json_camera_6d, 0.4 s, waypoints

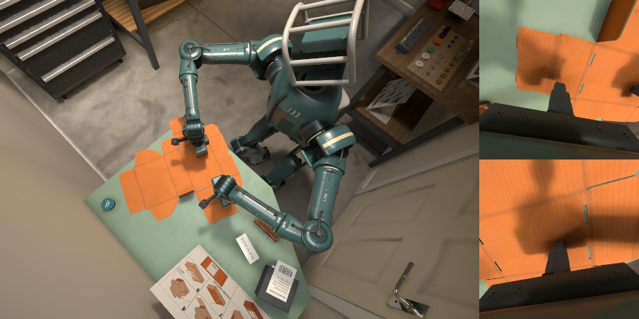R -177 -30 1026, -6 39 92, -42 -84 33, 0. L -76 141 932, -15 26 96, -40 -90 18, 0. Base. Camera 981, 8 -34 -94
{"right": {"position": [-0.177, -0.030, 1.026], "rotation": [-0.906, 0.362, -0.218, -0.418, -0.845, 0.334], "gripper": 0.000}, "left": {"position": [-0.076, 0.141, 0.932], "rotation": [-0.907, 0.351, -0.233, -0.395, -0.900, 0.183], "gripper": 0.000}, "base": [0.000, 0.000, 0.000]}

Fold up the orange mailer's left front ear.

{"right": {"position": [-0.179, -0.025, 1.039], "rotation": [-0.906, 0.365, -0.215, -0.419, -0.844, 0.334], "gripper": 0.000}, "left": {"position": [-0.002, 0.139, 0.968], "rotation": [-0.909, 0.351, -0.225, -0.405, -0.874, 0.268], "gripper": 0.000}, "base": [0.000, 0.000, 0.000]}
